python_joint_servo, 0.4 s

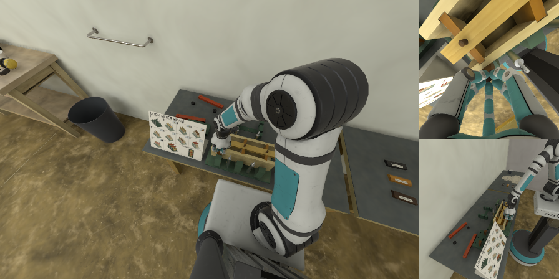R joints -39 23 127 -1 29 -139, 380 255 209, 0 0 -100, -100 3 0, 13, tips 0 -15 147, 14 -5 146, 8 12 146, -9 12 146, -14 -5 146. Torso joints 820. Base. Camera 6 208 949, 48 14 -86, 29 -96 0
arm.servo_j([-0.672, 0.409, 2.223, -0.009, 0.509, -2.427])
arm.gripper.move(0.013)
arm.move_thumb(0.000, -0.015, 0.147)
arm.move_index(0.014, -0.005, 0.146)
arm.move_middle(0.008, 0.012, 0.146)
arm.move_ring(-0.009, 0.012, 0.146)
arm.move_little(-0.014, -0.005, 0.146)
torso.move(0.820)
base.move(0.000, 0.000, 0.000)

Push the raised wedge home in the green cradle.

arm.servo_j([-0.672, 0.451, 2.214, -0.011, 0.476, -2.426])
arm.move_index(0.013, -0.005, 0.146)
arm.move_middle(0.008, 0.011, 0.146)
arm.move_ring(-0.009, 0.011, 0.146)
arm.move_little(-0.013, -0.005, 0.147)
